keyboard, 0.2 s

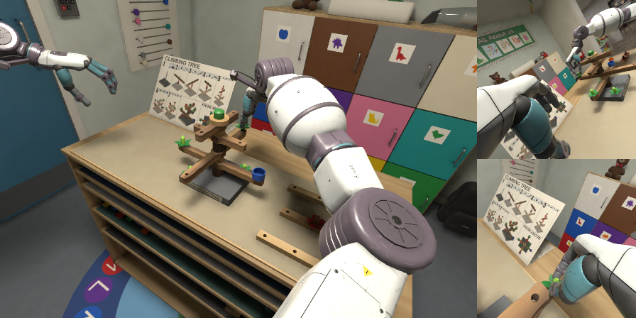R 45 395 761, -25 97 6, 14 -3 99, 0, tips 22 45 152, 24 73 154, 9 56 79. L -440 329 761, 40 91 14, -86 42 -30, 74, tips 22 -11 153, 34 -105 155, 9 -105 155. Base. Camera 572, 4 59 80, 100 -7 0

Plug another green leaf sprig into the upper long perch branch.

R> f1
